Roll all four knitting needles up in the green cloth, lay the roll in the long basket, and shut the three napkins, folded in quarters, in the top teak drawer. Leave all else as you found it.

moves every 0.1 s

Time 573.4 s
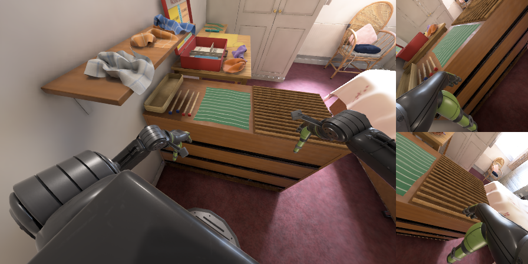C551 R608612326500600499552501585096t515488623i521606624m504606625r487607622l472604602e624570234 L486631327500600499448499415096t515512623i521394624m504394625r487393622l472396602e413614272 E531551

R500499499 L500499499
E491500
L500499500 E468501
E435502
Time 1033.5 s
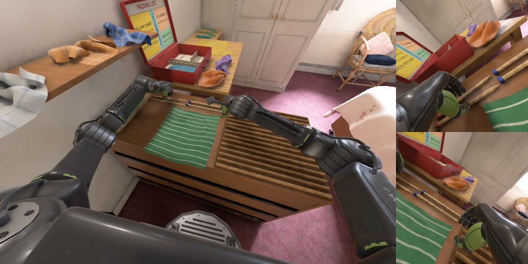C550 R528612374488596527520476595030t515524624i521569625m504569625r487570622l472572609e590577290 L454620417508597523470524408023t515472625i521434625m504434626r487433622l472432609e415587313 E512550

Re500509503 Le500511503
R500499499e500508502 Le500509502
Re500506502 L501499499e500507502
Re500505501 Le500506502
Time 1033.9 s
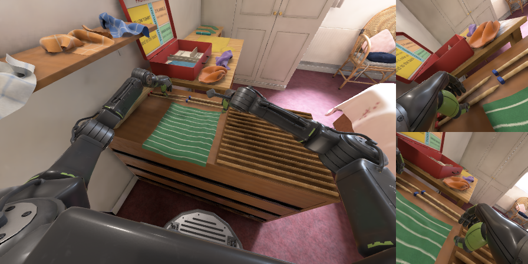C550 R533604373488596527520476595030t515524624i521569625m504569625r487570622l472572609e596573290 L459612415508597523470524408023t515472625i521434625m504434626r487433622l472432609e420583313 E512550

hold
R501500498 L500499499
hold
R501500499
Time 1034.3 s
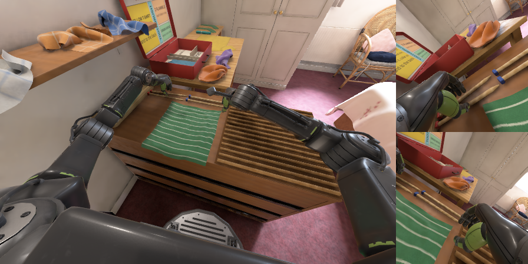C550 R533602373488596527520476595030t515524624i521569625m504569625r487570622l472572609e596572290 L459610415508597523470524408023t515472625i521434625m504434626r487433622l472432609e420582313 E512550

hold
hold
hold
R509499493 L499501501497500501500
R519498487 L498504502493500503500r500501500
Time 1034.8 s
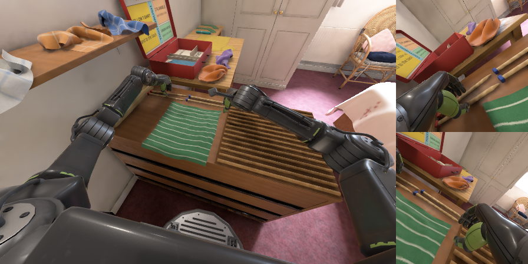C550 R535602371488596527520476595030t515524624i521569625m504569625r487570622l473572609e597572289 L458611416507598520470521407023t515472625i521434625m504434626r487433622l472432609e421581313 E512550

R526497483 L498505503491499503500
R529497481 L497506504491499503500t500499500i500501500m500501500l501501500
R530498481 L496506503492499503500
R529498481 L496507502494499503500
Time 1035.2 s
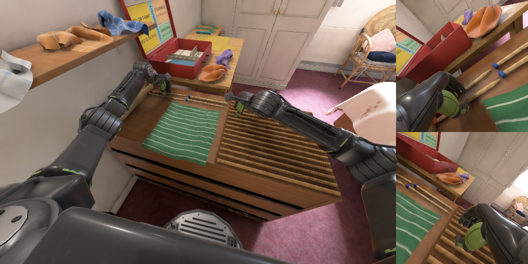C550 R548601363488596527520475595030t515524624i521569625m504569625r487570622l473572609e608573281 L456615417502600507471507405022t515472625i521435625m504435626r487434622l473432609e428576318 E512550

R528498481 L497507501
R527499481e524494477 L498506500
R527500481e522494477 L498507500
R526499482 L498507500
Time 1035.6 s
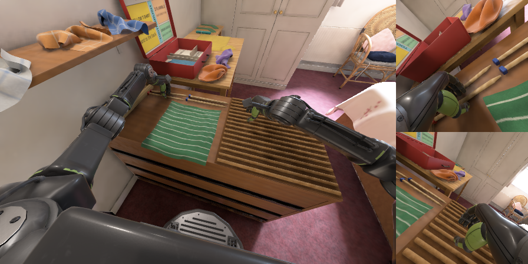C550 R557599356488596527519475595030t515524624i521569625m504569625r487570622l473572609e616568272 L452616418501600505472505404022t515472625i521435625m504435625r487434622l473432609e428573318 E512550

R521499484 L499505500
R516499488 L499503499
R509500493 L499501499
hold
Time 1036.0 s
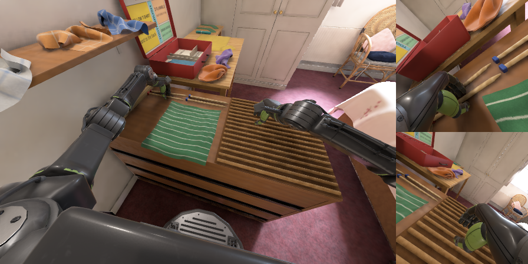C550 R562599352488596527519475595030t515524624i521569625m504569625r487570622l473572609e621568265 L451617418501600505472506404021t515471625i521435625m504435625r487434622l473432609e428574319 E512550

hold
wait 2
Lt500495500i500505500m500505500r500506500l500505500
hold
Lt500494500i500505500m500506500r500506500l500505500
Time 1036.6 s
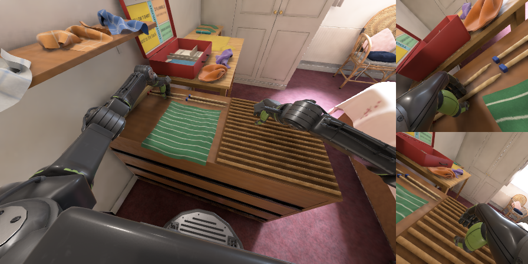C550 R562599352488596527519476595030t515524624i521569625m504569625r487570622l473572609e621568265 L451617418501600505472506404014t515468625i521439625m504439626r487439622l473436609e428574319 E512550

Lt500494500i500505500m500506500r500506500l500505500
Lt500494500i500505500m500506500r500506500l500505500
Lt500499499i500506500m500501499r500506499l500505500
Lt500494498i500502499m500502499r500503499l500505500
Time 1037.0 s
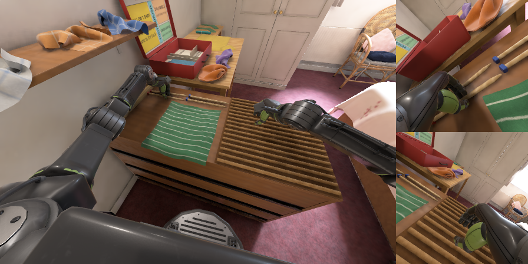C550 R562599352488596527519476595030t515524624i521569625m504569625r487570622l473572609e621568265 L451617418501600506472506404008t515466625i521443626m504443626r487445622l473442609e428574319 E512550

Lt501489496i500503498m500503498
Lt501484495i499504497
Li499505498m500503498
Lt501487496r501502499
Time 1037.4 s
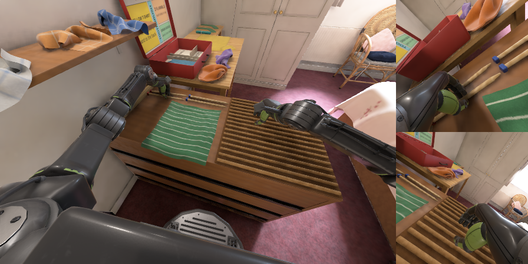C550 R562599352488596527519476595030t515524624i521569625m504569625r487570622l473572609e621568265 L451617418501600506471506404007t515464624i521442625m504443625r487445622l473446609e428574318 E512550

Lm501504498
Li500506498
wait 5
L500500500
hold
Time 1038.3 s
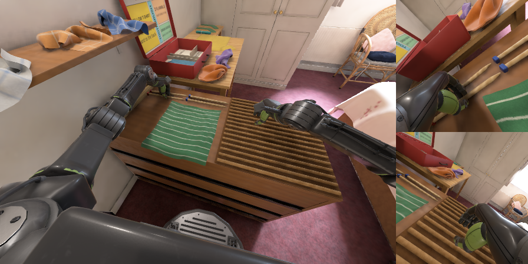C550 R562599352488596527519476595030t515524624i521569625m504569625r487570622l473572609e621568265 L451617418501600506471506404007t515464625i521442625m504443625r487445622l473446609e428574319 E512550

hold
hold
L500496497
L501492496
L502487495
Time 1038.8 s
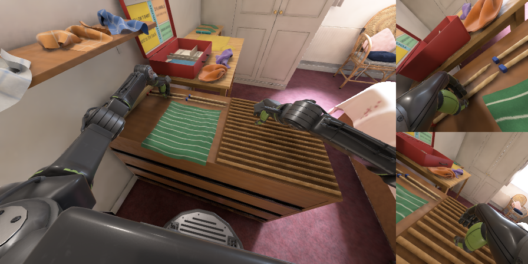C550 R562599352488596527519476595030t515524624i521569625m504569625r487570622l473572609e621568265 L452616417501600506472506404006t515464624i521442625m504443625r488446621l473446609e427574318 E512550

L503485494
L504486493t500497499i500502499m499500500
L505487491t501496499
L508488485t500502502i500501501m500502501r500502501l500501500
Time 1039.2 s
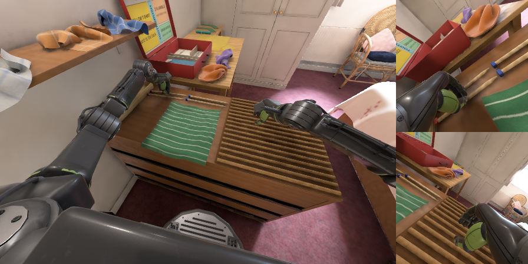C550 R562599352488596527519476595030t515524624i521569625m504569625r487570622l473572609e621568265 L453611415501600506472506404000t515456622i521445624m504446624r488447621l473446609e424574317 E512550

L511489478
L516489468499501500500t500500502i500503501m500503501r500502500
L521489460t500500501i500503500m500500501
L522491458500501500500t500496499i500503499m500501500
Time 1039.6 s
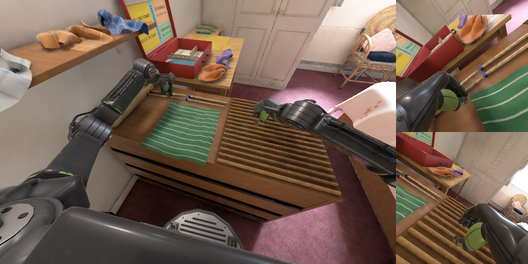C550 R562599352488596527519476595030t515524624i521569625m504569625r487570622l473572609e621568265 L460606402501600506471506404000t515458625i521446626m504448625r488449622l472447609e416579312 E512550

L514495473t501490497i500506498m500503499
L505498491t501489496
L501499499t500496499i499503499m500501500
Li499503499
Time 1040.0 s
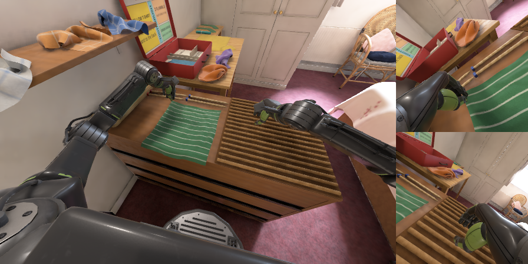C550 R562599352488596527519476595030t515524624i521569625m504569625r487570622l473572609e621568265 L464605395501600506471506405000t515456624i521447626m504449625r488449621l472447609e414581310 E512550

hold
hold
L500499499
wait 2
L496500506t501498499i500502499m500500499r500499500l500499500
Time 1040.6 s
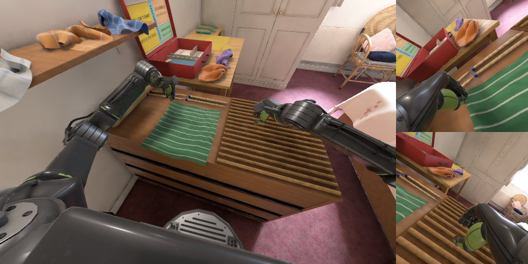C550 R562599352488596527519476595030t515524624i521569625m504569625r487570622l473572609e621568265 L464605395501600505471506405000t515457625i521447626m504449625r488449621l472447609e414581310 E512550

L491502515499500499500t501501499i500501499m500498499r500497500l500498500
L487503522498500498500t500509500i500494500m500492501r500492500l500493500
L484504526497499498500t500505500i500498500m500496501r500496500l500496500
L483504529497499498500t500510500i500491500m500491500r500491500l500494500
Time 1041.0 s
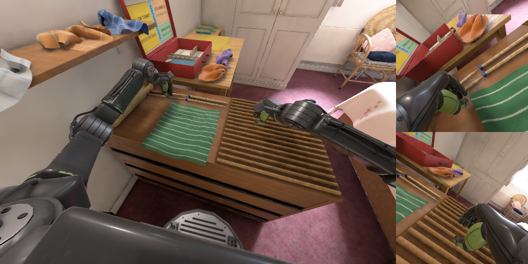C550 R562599352488596527519476595030t515524624i521569625m504569625r487570622l473572609e621568265 L458607406504600501471502404005t515463624i521443626m504443626r488443621l472442609e418578314 E512550

L483505528497500499500t500503500i500497500m500497500r500497500
L487506523499500499500t500509500i500491500m500491500r500491500l500493500
L490506518500499499500t500506500i500494500m500494500r500494500l500492500
L494508511
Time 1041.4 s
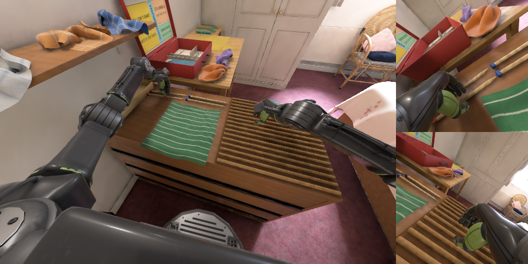C550 R562599352488596527519476595030t515524624i521569625m504569625r487570622l473572609e621568265 L452611415506600498472500404022t515472624i521434625m504434625r488434621l472433609e427571319 E512550

L497509506
L498511503
L499511502
L499511501
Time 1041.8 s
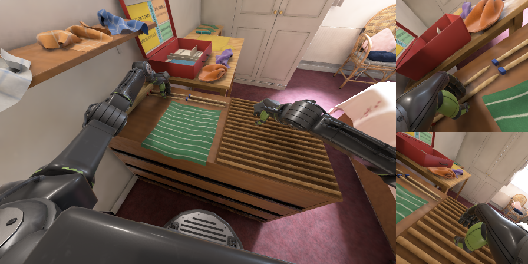C550 R562599352488596527519476595030t515524624i521569625m504569625r487570622l473572609e621568265 L452615417505600499472500404024t515472624i521434625m504434625r488433621l472431609e430571320 E512550

L500509501500500500500
L500504500
L500503499
hold
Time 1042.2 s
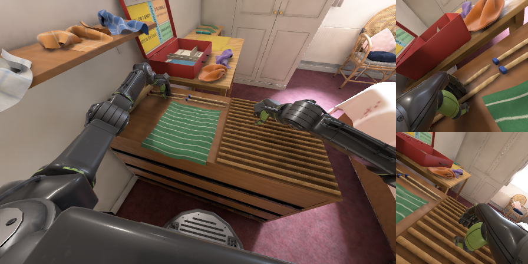C550 R562599352488596527519476595030t515524624i521569625m504569625r487570622l473572609e621568265 L452617418505600500472501404023t515472624i521434625m504435625r488433621l472431609e432570321 E512550

Lm500498501
Lt500497500i500504500m500501501r500503500l500504500
Lt500495500i500505500m500503501r500505500l500505500
Li500505500m500504501l500505500
Lt500496500i500505500m500505500r500505500l500506500
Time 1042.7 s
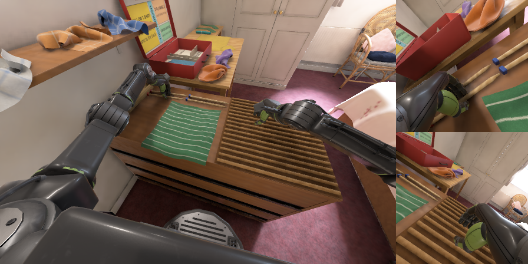C550 R562599352488596527519476595030t515524624i521569625m504569625r487570622l473572609e621568265 L452617418505600500472501404013t515468624i521439626m504440625r488438621l472436609e432570321 E512550

Lt500496500i500505500m500505500r500505500l500506500
Lt500496500i500506500m500504500r500505500l500506500
Lt500501500i500502500m500505500r500505500l500506500
Lt500497499i500502499m500500499r500506500
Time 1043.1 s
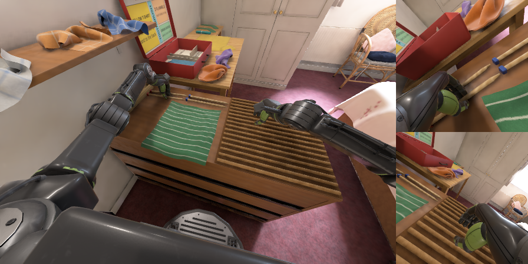C550 R562599352488596527519476595030t515524624i521569625m504569625r487570622l473572609e621568265 L452617418505600499472501404009t515468625i521443626m504444626r488445622l472444610e432570321 E512550

Lt501492497i499504498m500500499
Lt501487496i499505498m500501499
Lm500502499
Li500505498r500503499
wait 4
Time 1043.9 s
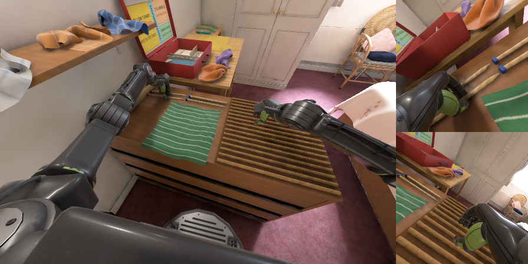C550 R562599352488596527519476595030t515524624i521569625m504569625r487570622l473572609e621568265 L452618417505600499471500404007t515466624i521443625m504444625r487446622l472446609e432570321 E512550

L499498499
L499495499
L499492499
L500489498i500506498r501503499
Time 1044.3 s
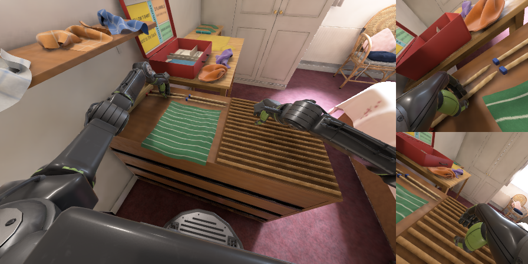C550 R562599352488596527519476595030t515524624i521569625m504569625r487570622l473572609e621568265 L452616417505600499472500404007t515465624i521442625m504444625r487447622l472446609e432570320 E512550

L500489498
L500490498
L500491499
L500493499
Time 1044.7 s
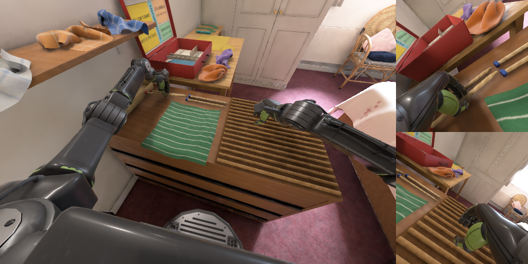C550 R562599352488596527519476595030t515524624i521569625m504569625r487570622l473572609e621568265 L451612417505600499472500404007t516466624i521442625m504444624r488447622l472446609e431569321 E512550

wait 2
Lt499490497
hold
L501498498
L503496495
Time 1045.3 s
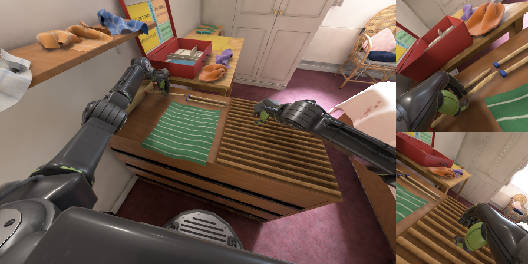C550 R562599352488596527519476595030t515524624i521569625m504569625r487570622l473572609e621568265 L452612417505600499472500404007t516466624i521442625m504444624r488447622l472446609e431569321 E512550

L504494492
L506492489
L508490486
L509491485r500504498
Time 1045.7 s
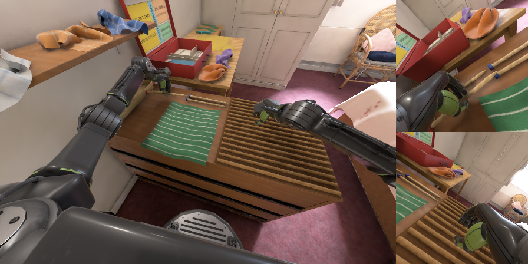C550 R562599352488596527519476595030t515524624i521569625m504569625r487570622l473572609e621568265 L455608412505600499472501404007t516466624i521442625m504444624r488447622l472446609e426572318 E512550

L510493484
L511495482500501500500
L512496479500502501500
L513496475501504501500e484508491
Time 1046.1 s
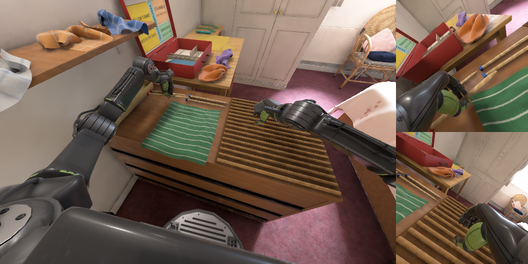C550 R562599352488596527519476595030t515524624i521569625m504569625r487570622l473572609e621568265 L459607406504600499471501404007t516466624i521442625m504444624r487448621l472446609e421577315 E512550

L514497472502505501500
L515497470502505501500
L516497469502506501500
L517497468502506501500
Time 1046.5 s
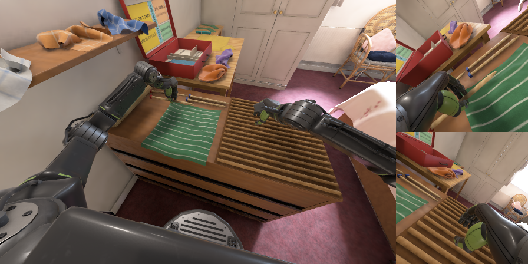C550 R562599352488596527519476595030t515524624i521569625m504569625r487570622l473572609e621568265 L467606391502600503462504408007t516466624i521442625m504444624r487448621l472446609e413581310 E512550

L517498468502505501500t498490497
L516498469501504501500
L516499471501503500500
L516500472
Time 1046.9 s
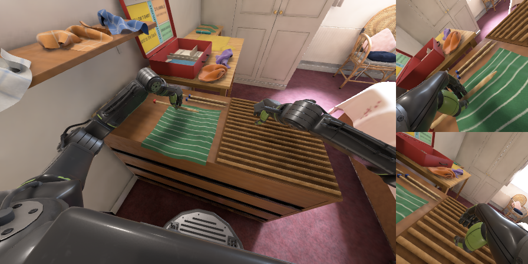C550 R562599352488596527519476595030t515524624i521569625m504569625r487570622l473572609e621568265 L474606379502600506458506410007t515466624i521442625m504444624r487448621l472446609e410584306 E512550

L515501472
L517502471
L518504471
L518505471
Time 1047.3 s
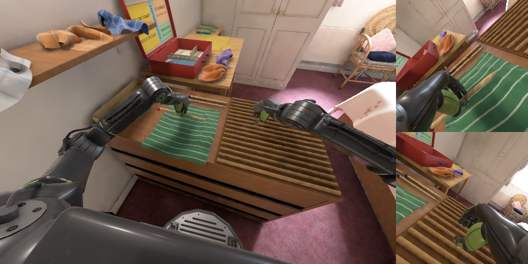C550 R562599352488596527519476595030t515524624i521569625m504569625r487570622l473572609e621568265 L482607367502600506458506410007t515466624i521442625m504444624r487448621l472446609e409587304 E512550

L517506472
L515507476
L513507479
L510506483
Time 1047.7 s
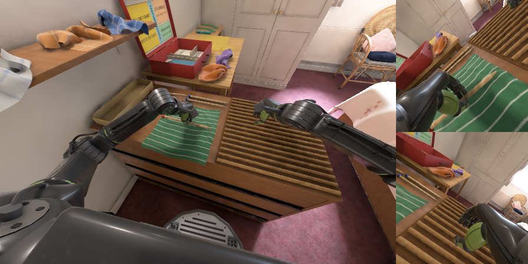C550 R562599352488596527519476595030t515524624i521569625m504569625r487570622l473572609e621568265 L488610357502600506458506410007t515466624i521442625m504444624r487448621l472446609e411591303 E512550

L507506487
L504507492499501501500
L503506496
L502506497500500500500
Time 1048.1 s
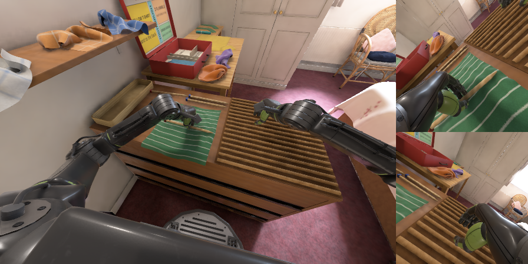C550 R562599352488596527519476595030t515524624i521569625m504569625r487570622l473572609e621568265 L490614354501600505457505410007t515466624i521442625m504444624r487448621l472446609e412593302 E512550

L501505497
L500504498
L500504498
hold
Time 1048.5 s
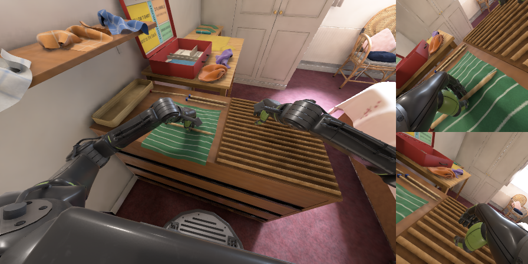C550 R562599352488596527519476595030t515524624i521569625m504569625r487570622l473572609e621568265 L490616353502600505457505410007t515466624i521442625m504444624r487448621l472446609e412594301 E512550

Lt497490497r501504498
hold
hold
Lt499495499i500503499m500501500r500501500
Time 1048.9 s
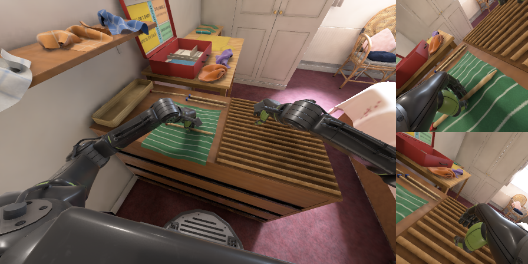C550 R562599352488596527519476595030t515524624i521569625m504569625r487570622l473572609e621568265 L490616353502600505457505410008t514466624i521442625m504444624r487449621l472446609e412594301 E512550

Lt501500500i500499500m500500501r500499500
Lt501502500i500498500m500498500r500497500l500498500
Lt501504500i500496500m500495500r500496500l500495500
Lt500504500i500495500m500494500r500493500l500494500
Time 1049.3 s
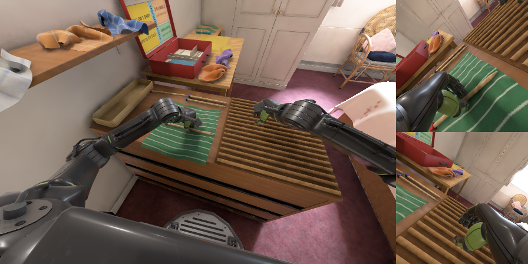C550 R562599352488596527519476595030t515524624i521569625m504569625r487570622l473572609e621568265 L490616353502600505457505410014t515469624i521439625m504440625r487445621l472442609e412594301 E512550

Lm500495500r500491500l500492500
Lm500497500r500491501l500493500
Ll500494500
hold
